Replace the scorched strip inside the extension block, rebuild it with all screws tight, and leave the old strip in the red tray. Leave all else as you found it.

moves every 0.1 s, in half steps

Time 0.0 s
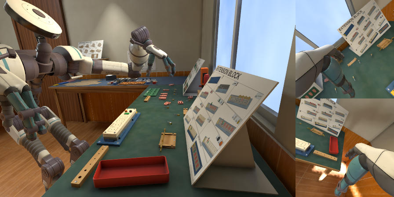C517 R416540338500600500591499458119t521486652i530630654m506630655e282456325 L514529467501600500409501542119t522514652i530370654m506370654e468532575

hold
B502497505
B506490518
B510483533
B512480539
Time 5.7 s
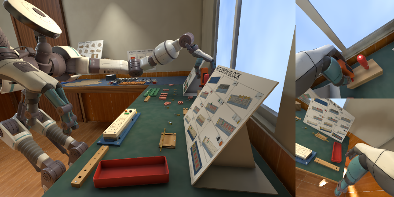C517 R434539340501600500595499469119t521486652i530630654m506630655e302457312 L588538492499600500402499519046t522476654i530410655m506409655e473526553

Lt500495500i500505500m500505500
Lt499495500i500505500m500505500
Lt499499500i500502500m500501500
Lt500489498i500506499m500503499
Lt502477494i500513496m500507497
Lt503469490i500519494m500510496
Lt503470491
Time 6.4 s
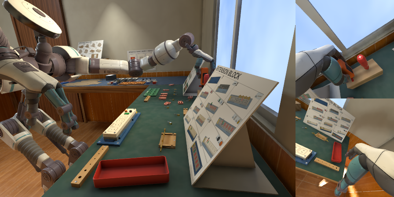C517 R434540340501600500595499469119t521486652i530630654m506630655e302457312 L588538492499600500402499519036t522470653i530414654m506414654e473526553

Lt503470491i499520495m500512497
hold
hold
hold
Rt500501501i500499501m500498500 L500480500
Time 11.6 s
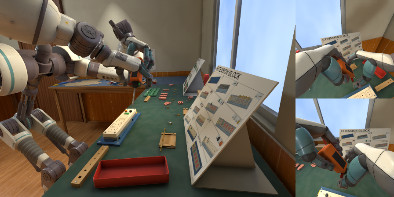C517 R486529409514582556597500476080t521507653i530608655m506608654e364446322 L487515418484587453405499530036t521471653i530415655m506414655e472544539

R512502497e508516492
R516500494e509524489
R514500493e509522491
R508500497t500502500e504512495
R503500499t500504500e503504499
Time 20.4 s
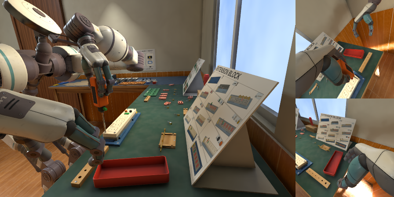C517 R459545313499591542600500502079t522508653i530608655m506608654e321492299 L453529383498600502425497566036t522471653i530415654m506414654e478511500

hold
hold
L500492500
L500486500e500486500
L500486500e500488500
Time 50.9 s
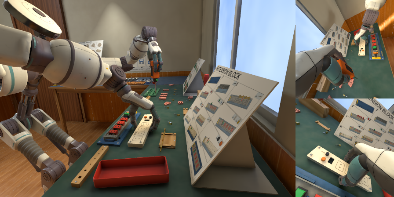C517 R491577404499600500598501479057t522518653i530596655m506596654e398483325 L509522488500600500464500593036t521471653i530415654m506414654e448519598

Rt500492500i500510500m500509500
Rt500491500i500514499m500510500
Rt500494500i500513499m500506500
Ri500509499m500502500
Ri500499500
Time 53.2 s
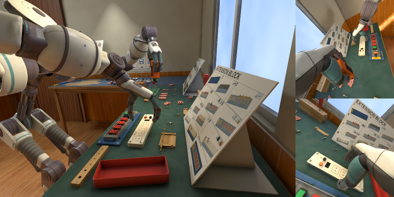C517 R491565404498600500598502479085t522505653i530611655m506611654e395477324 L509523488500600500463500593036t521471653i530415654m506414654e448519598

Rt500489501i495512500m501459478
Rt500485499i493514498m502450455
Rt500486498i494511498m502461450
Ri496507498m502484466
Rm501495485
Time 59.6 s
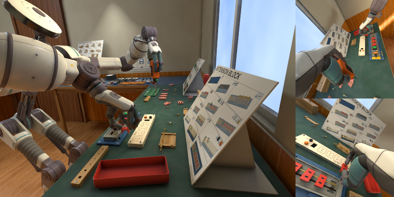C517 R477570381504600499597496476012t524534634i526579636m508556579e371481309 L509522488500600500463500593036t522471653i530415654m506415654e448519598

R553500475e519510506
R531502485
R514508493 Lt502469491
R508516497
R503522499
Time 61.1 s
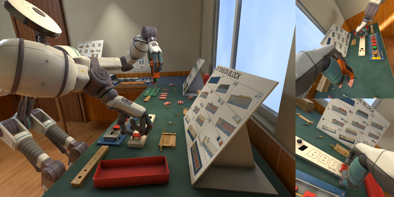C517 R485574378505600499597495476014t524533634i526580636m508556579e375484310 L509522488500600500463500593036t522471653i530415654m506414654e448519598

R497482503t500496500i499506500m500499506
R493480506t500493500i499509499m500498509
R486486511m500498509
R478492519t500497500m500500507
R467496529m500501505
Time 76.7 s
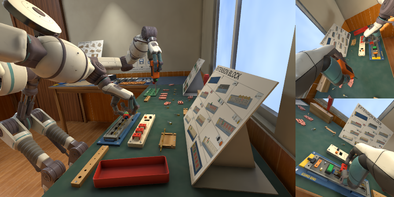C517 R472569417505600499597495476011t524534634i526579636m509554581e396480324 L509522488500600500463500593036t521471653i530415654m506414654e448518598

R578500467i502492496m500501498e505510502
R583500465e507506503
R576500468e507504503
R554502478i501492497m500501499e507506503
R532502488
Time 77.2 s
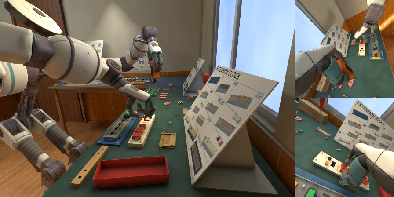C517 R490570409504600499597496476012t524534634i527578636m509556579e398482325 L509523488500600500463500593036t521471653i530415654m506414654e448519598

R516506494
R508514497
R503522497
R501524498
R498516499
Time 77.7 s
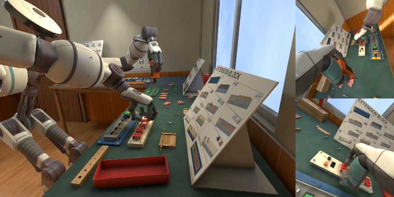C517 R492574408505600499597495476012t524534634i527578636m509556579e399484325 L509522488500600500463500593036t521471653i530415654m506414654e448519598

hold
hold
hold
R500500500t501505498i501494497
Rt500502499i500498499
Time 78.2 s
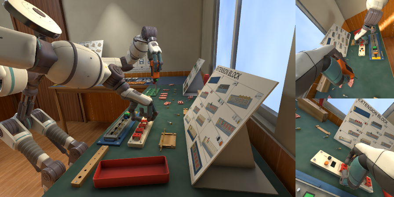C517 R492574408505600499597495476012t524534634i527579636m509556579e399485325 L509522488500600500464500593036t521471653i530415654m506414654e448519598

R500498500t500499500i500501500
R500496500
R500486500t500498500i500501500
R500474500t500497500i499505500m500499504
R498470499500498500500t500494500i499508499m500500507
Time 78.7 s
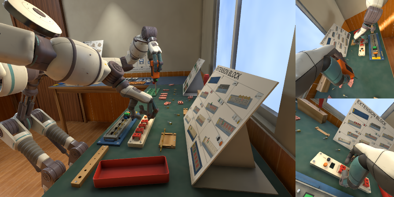C517 R492571408505600499597495476016t524532634i526582636m509555581e399483325 L509522488500600500464500593036t521471653i530415654m506414654e448519598

R496476500500496500500t500492500i499510499m500500507
R494486499500492500500t499490505i498510501m500500507
R492494499500486500500t499493504i498507502m500499506
R486498498500476500500t500497502m500499505e471506476
R477500497502466501500t500500499m500500503e459508469
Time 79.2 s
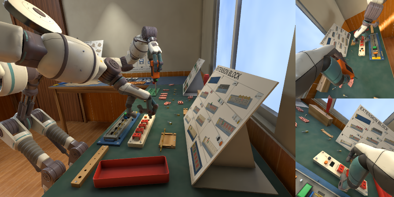C517 R490568408505600499599495491032t524521637i524594637m509554591e394481322 L509522488500600500463500593036t521471653i530415654m506414654e448519598

R469500497502456501500m500500502e453506468
R465500495500448500500e447498467
R463500494502444501500e449494473
R463500494501444503500e450492474
R465500495501446503500e459490479
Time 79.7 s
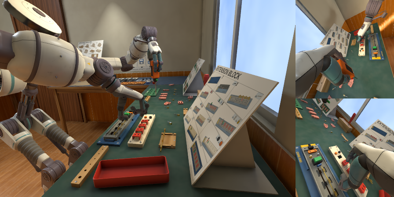C517 R480568407504600500592496538032t524522636i524594637m509554593e382481315 L509522488500600500463500593036t521471653i530415654m506414654e448519598

R465500495502446501500e465492485
R467498496502446501500e471494487
R468498494501448503500e476512485
R468500494501448503500
R467502496501446503500
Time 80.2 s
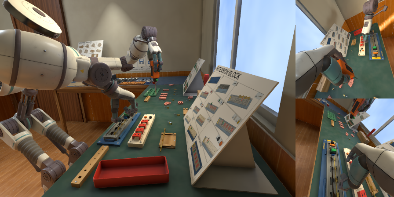C517 R471568406503600502563497578032t523522636i524594637m509554593e374482311 L509522488500600500463500593036t521471653i530415654m506414654e448519598

R466502498501446503500
R466500498501446503500
R470500498501454503500
R477500498501464503500
R485502500501476503500
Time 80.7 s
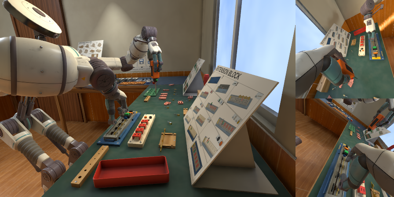C517 R463569405502600503527497596032t523522636i524594637m509554593e373492308 L509522488500600500463500593036t521471653i530415654m506414654e448519598

R492504499501486503500
R496510500
R497516501499496502500
R497512501
hold
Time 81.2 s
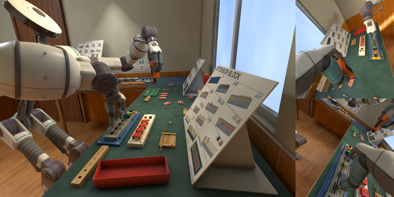C517 R462571405501600503522497598032t523522636i524594637m509554593e375494309 L509522488500600500464500593036t521471653i530415654m506414654e448519598

hold
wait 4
R501510503
R500520504
R501522503
R502518501
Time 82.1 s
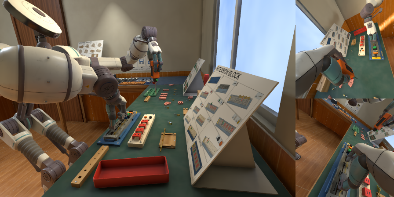C517 R463575406500600503522497598032t523522636i524594637m509554593e376495309 L509523488500600500463500593036t521471653i530415654m506414654e448519598

R500514500
R500512500
R500508500
Lt503469491i499519495
hold
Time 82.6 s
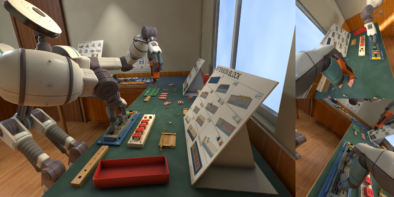C517 R463577406501600503522497598032t523522636i524594637m509554593e376496309 L509522488500600500464500593036t522471653i530415654m506414654e448519598

hold
Ri501497498
Ri501495498
hold
Rt501501500i500501500
Rt501505499i500499500m500500499
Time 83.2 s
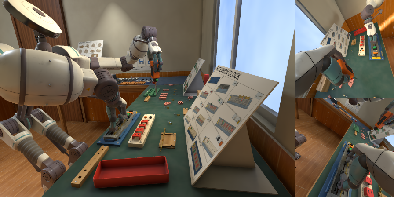C517 R463577406501600503522497598030t523522636i525591635m509554593e376496309 L509522488500600500463500593036t522471653i529415655m506414654e448519598

Rm500500496
Rt500505497i500497499
Rm500500496
Rm500500497
hold
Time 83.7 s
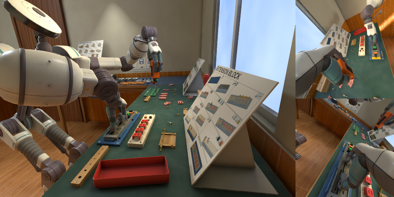C517 R463577405501600503522497598028t524524634i525591635m509555587e376496309 L509522488500600500464500593036t522471653i529415655m506414654e448519598

hold
R499500502
R499498502
hold
R500496500i501496499m500500499
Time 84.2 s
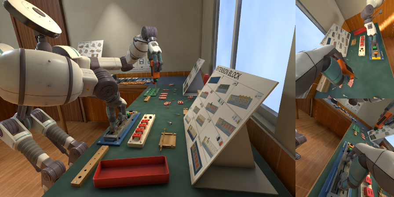C517 R463577405501600503522497598028t524524634i525591635m509554587e376496309 L509522488500600500463500593036t522471653i529415655m506414654e448519598

Rt501504499m500500498
R499494502t501506498i501493498m500500497
R499490502
R500482500t500507498i501492498m500500498
R500468500t500508498m500501498
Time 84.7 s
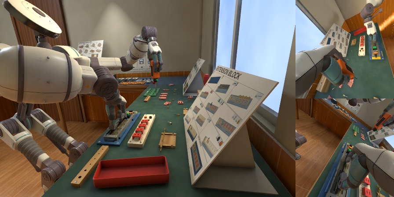C517 R462574405501600503522497598027t524525634i525591635m509555583e376495309 L509522488500600500463500593036t522471653i529415655m506414654e448519598

R500458500e496488500
R502460495500502500500t500509498i501490497m500501497e494488499
R503472488499506502500e487492494
R508484477500512500500e483494494 Le499498502
R511494465500518500500
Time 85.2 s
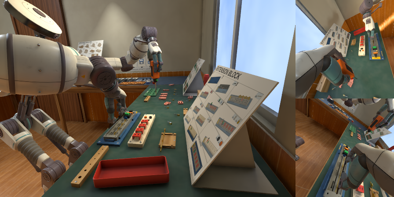C517 R464566402501600502528497596028t524525634i525591635m509556580e373492308 L509523488500600500463500593036t522471653i529415655m506414654e448519598

R518496445500530500500
R522500427500540500500
R526500413500546500500
R529500406498550499500m500500499
R530500404498552499500e453490488
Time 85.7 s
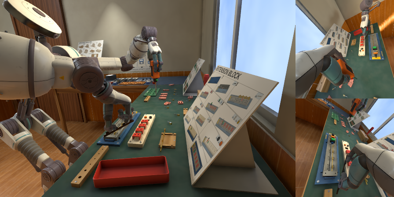C517 R471566381501600502563498577028t524525634i525591635m509556579e361489304 L509522488500600500464500593036t522471653i529415655m506414654e448518598

R530498404498554499500e455492489
R531498402499554497500
R531498402499552497500
R530500404498552499500
R532500405496552498500
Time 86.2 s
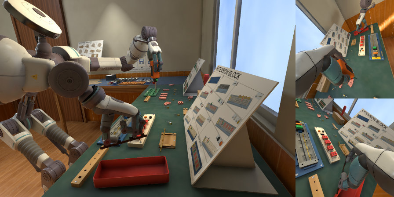C517 R479566354502600502593498538028t524525634i525591635m509556579e352487302 L509522488500600500463500593036t522471653i529415655m506414654e448519598

R530500408496550498500e489490500
R527498416498548499500e494494499
R521500433498538499500e500498500
R517498453496526498500
R507502475496514500500
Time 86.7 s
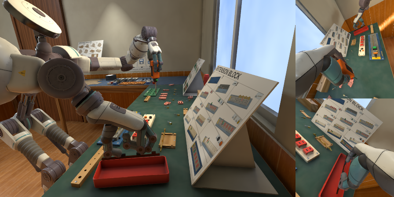C517 R485566336503600501600497504028t524525634i525591635m509556579e351485302 L509523488500600500463500593036t522471653i529415655m506414654e448518598

R504500491
R501502498498502499500
hold
hold
R500500500
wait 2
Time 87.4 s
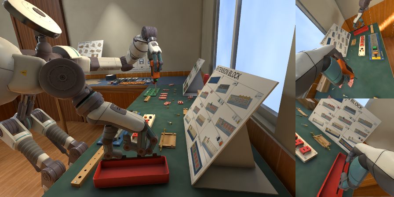C517 R486566336503600500600497503028t524525634i525591635m509556579e351485302 L509522488500600500463500593036t522471653i529415655m506414654e448518598

hold
R497518501
R497536501
R497548501
R500550500
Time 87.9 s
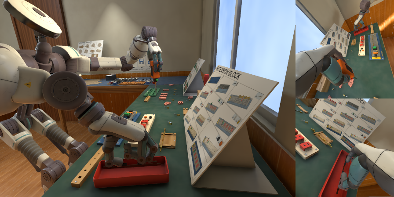C517 R485574336503600500600497503028t524525634i525591635m509556579e353487302 L509522488500600500463500593036t522471653i529415655m506414654e448518598

R500540500
R499526502
R499510502
hold
hold
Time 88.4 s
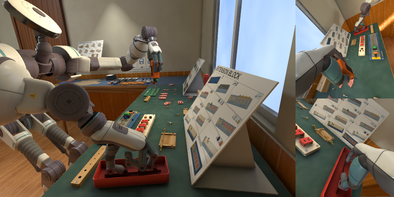C517 R485579336503600500600497503028t524525635i525590635m509556579e354488302 L509522488500600500464500593036t522471653i529415655m506414654e448518598

Rt500507498i501492497
Rt500502499i500497499
Rt500499500i500501500
hold
Rt500498500i500502500
Rt500497501i499503501m500499503
Rt499495507i498505507m500499508
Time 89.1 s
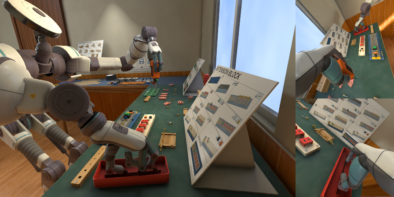C517 R485579336503600500600497503031t524523635i524592636m509555580e354488302 L509522488500600500464500593036t522471653i529415655m506414654e448518598

Rt497497506m500498509
Rt499498504m500499509
R498504499t503499501i500501501m500500506
Rt502499500m500501504
Rt500499501
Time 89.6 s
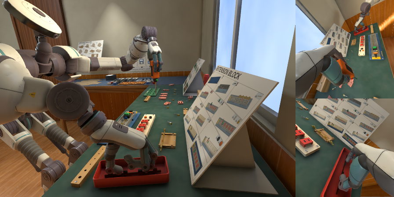C517 R485578336503600500600497503034t524520640i523597642m509554592e354488302 L509522488500600500464500593036t522471653i529415655m506414654e448518598

Rt498498501
hold
hold
hold
R499486497t501501497i500498497
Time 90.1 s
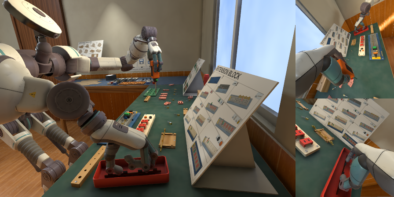C517 R485578336503600500600497503035t522521640i523597642m509555592e354488302 L509522489500600500463500593036t522471653i529415655m506414654e448518598

R499468497t501503499i500496499m500500499
R502458501t501508498i501492499m500500496
R500462504500498500500t501510498i501491498e494496499
R503470508500494500500t500498500i500502500m500500502e500500500
R507484510502490501500t500498501i500502500m500500502e505494502
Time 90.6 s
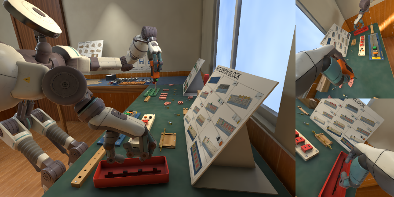C517 R485569337503600500600497505023t523528637i524588639m509554590e352486302 L509522488500600500464500593036t522471653i529415655m506414654e448518598

R515494520502482501500t500501500i500499499m500500498e515494505
R519498530500474500500t501506498i501493497e528504506
R527500543500462500500t501497497i500503498m500500502
R532500551500454500500
R535502559500450500500
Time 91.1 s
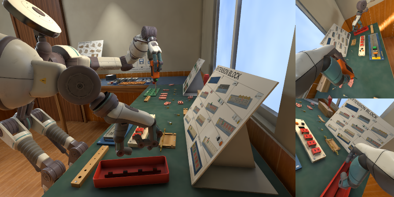C517 R491568346502600500594498533028t524525636i524592638m509554591e361487304 L508522488500600500463500593036t522471653i529415655m506414654e448518598

R539500561500448500500
R539500559502446501500
R537500560503446499500
R537502560503446499500
R537500560500446500500
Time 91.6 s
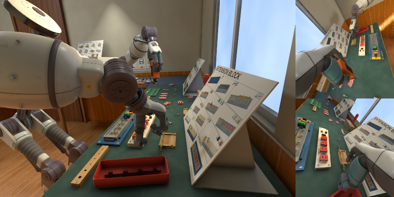C517 R501568362502600502567497574031t524523635i524594638m509555592e379495310 L509522488500600500464500593036t522471653i529415655m506414654e448518598

R539500561500448500500
R538500558500450500500
R531500549499456502500
R524502539499464502500
R517506530500474500500
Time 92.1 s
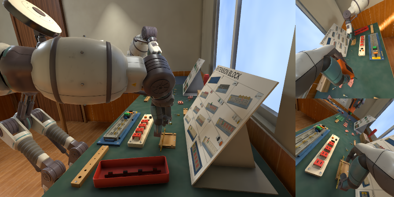C517 R510568377501600502530498596031t524523635i524594638m509555592e399501322 L509523488500600500463500593036t522471653i529415655m506414654e448518598

R512514518500484500500
R507520510500492500500 Lt502469491i500520494m500511497
R502526505500496500500
R499520502
hold
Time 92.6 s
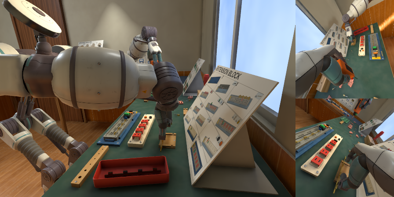C517 R512574380500600503521497598031t524523635i524594638m509555592e403504326 L509523488500600500464500593036t521471653i530415655m506414655e448518598

hold
hold
hold
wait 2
R499510502
R500520504
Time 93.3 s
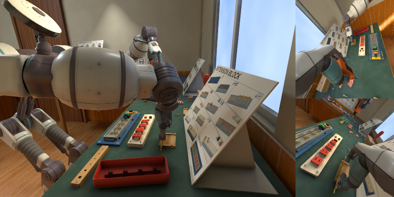C517 R512574380501600503521497598031t524523635i524594638m509555592e403504326 L509522488500600500464500593036t521471653i530415655m506414655e448518598

R500522504
R499516502
R499514502
R499512502
R500508500
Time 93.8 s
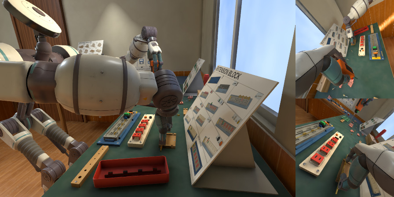C517 R512579380501600503521497598031t524523635i524594638m509555592e404506326 L509522488500600500463500593036t521471653i530415655m506414655e448518598

hold
hold
Rt500502498i500499497
Rt500505498i501495498
Rt500503499i501495498
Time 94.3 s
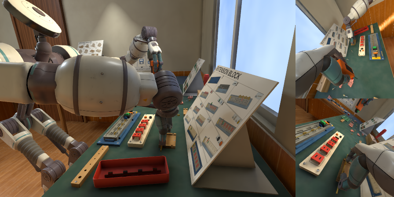C517 R512579380501600503521497598029t524524634i524593636m509555592e404507326 L509522488500600500464500593036t521471653i530415655m506414655e448518598

Rt500501501i500498501
Rt500502500i500498500m500500498
Rm500500496
Rt500503499i500498499
Rm500500496
